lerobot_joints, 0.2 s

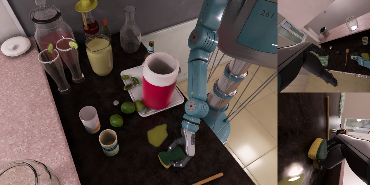R joints 42 2 -35 34 -14 -23 -16, 644 -194 32, 48 -54 -69, 70 71 -8, 26, tips 16 28 122, 21 68 124, 4 69 124. L joints 137 2 -76 62 -89 107 -119, 410 -10 703, 0 0 -100, -100 0 0, 96, tips 15 12 123, 21 -106 124, 4 -106 125. Torso joints 536. Camera 924 -229 808, -54 -22 -81, -40 91 2
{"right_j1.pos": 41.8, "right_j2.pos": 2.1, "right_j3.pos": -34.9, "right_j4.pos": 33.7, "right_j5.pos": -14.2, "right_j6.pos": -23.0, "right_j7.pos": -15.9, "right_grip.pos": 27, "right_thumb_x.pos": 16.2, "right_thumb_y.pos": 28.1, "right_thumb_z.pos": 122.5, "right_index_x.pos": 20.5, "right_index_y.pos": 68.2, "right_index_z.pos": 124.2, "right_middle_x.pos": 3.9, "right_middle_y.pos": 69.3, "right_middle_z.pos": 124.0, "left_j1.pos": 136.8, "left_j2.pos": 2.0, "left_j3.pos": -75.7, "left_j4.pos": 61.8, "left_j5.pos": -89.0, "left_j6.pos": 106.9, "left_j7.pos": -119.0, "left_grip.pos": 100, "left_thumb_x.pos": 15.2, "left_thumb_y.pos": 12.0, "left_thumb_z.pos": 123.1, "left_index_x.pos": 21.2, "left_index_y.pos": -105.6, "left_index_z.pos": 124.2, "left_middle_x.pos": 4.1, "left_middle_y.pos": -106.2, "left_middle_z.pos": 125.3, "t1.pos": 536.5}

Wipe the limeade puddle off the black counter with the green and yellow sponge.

{"right_j1.pos": 38.9, "right_j2.pos": 4.0, "right_j3.pos": -33.9, "right_j4.pos": 43.1, "right_j5.pos": -14.6, "right_j6.pos": -30.5, "right_j7.pos": -15.3, "right_grip.pos": 14, "right_thumb_x.pos": 16.2, "right_thumb_y.pos": 31.1, "right_thumb_z.pos": 122.5, "right_index_x.pos": 20.5, "right_index_y.pos": 63.2, "right_index_z.pos": 124.2, "right_middle_x.pos": 3.9, "right_middle_y.pos": 63.8, "right_middle_z.pos": 123.9, "left_j1.pos": 136.8, "left_j2.pos": 2.1, "left_j3.pos": -75.7, "left_j4.pos": 61.8, "left_j5.pos": -89.0, "left_j6.pos": 106.9, "left_j7.pos": -118.9, "left_grip.pos": 100, "left_thumb_x.pos": 15.2, "left_thumb_y.pos": 12.0, "left_thumb_z.pos": 123.1, "left_index_x.pos": 21.2, "left_index_y.pos": -105.6, "left_index_z.pos": 124.2, "left_middle_x.pos": 4.1, "left_middle_y.pos": -106.2, "left_middle_z.pos": 125.3, "t1.pos": 536.5}
